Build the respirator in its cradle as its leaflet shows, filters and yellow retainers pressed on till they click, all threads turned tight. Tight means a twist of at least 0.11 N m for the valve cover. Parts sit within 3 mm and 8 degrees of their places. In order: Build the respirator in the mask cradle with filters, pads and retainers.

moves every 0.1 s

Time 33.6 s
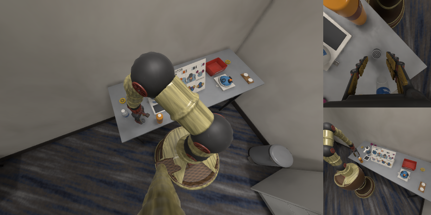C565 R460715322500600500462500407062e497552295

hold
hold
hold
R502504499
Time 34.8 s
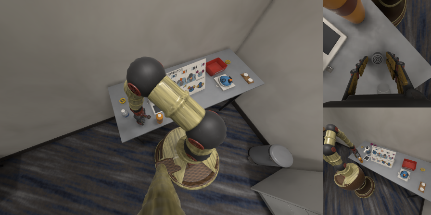C565 R461726323500600500462500407062e492559300

hold
R501499499500500500471
hold
hold
R501498500
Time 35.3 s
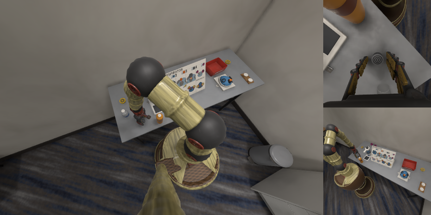C565 R461726322501600500462500407062e492559300

hold
hold
hold
hold
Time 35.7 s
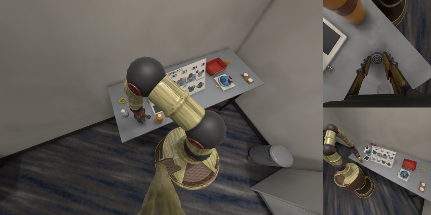C565 R461726323500600500462500407039e492559300

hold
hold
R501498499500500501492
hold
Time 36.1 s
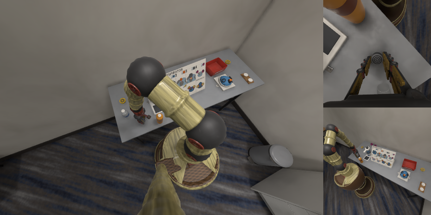C565 R461726323500600500462500407038e492559300

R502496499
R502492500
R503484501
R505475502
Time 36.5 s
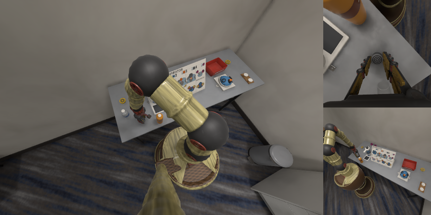C565 R462722323500600500462500407039e495557299

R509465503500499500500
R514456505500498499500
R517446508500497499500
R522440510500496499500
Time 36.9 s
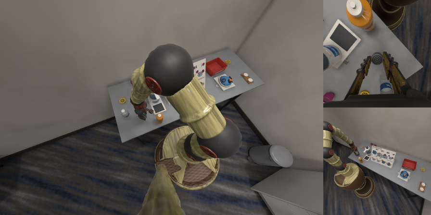C565 R467703326499600500466500406039e507545292

R527437512500495500500
R532437515500494499500
R538441517500494499500
R543446520500493499500
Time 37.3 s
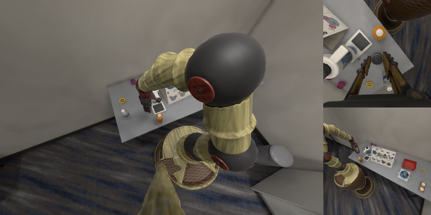C565 R480678333499600500474500404038e526533281

R549454523500493499500
R555463525500493498500
R560474527500492498500
R563483529501491498500
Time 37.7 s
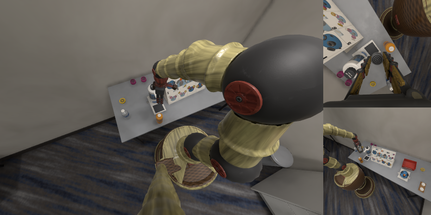C565 R503664344498600499485499401038e538528272

R565490529501491498500
R566495529501492498500
R566499530500491498500
R566503530500491498500
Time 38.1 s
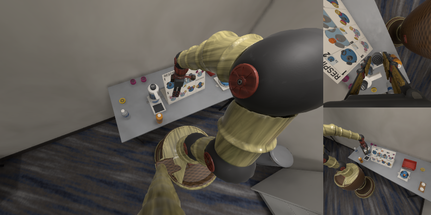C565 R529663356499600499498499400038e542528275

R566505530501491498500
R566506529501491499500
R565505529501490499500
R565506529501490498500
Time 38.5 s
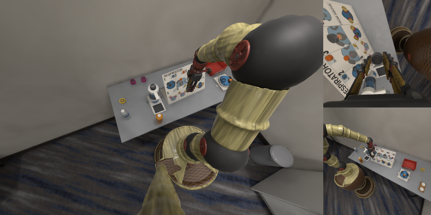C565 R555666368498600499511499401038e546530286

R566506529501491498500
R566506529501491498500
R565505528501491499500
R565505528501490499500
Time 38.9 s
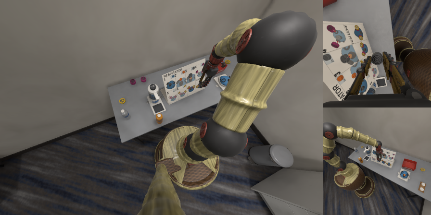C565 R581668380499600499524500403038e556535299

R565505529501491499500
R565505529501491498500
R564506529501491498500
R564506529501492498500
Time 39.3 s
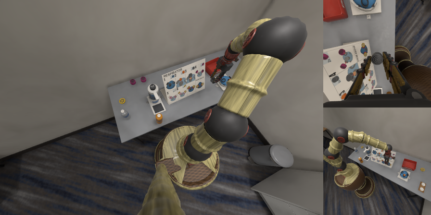C565 R608671393499600500537500407038e568543312

R564506529501493499500
R564508528501493499500
R564510528501493499500
R563513528501493499500
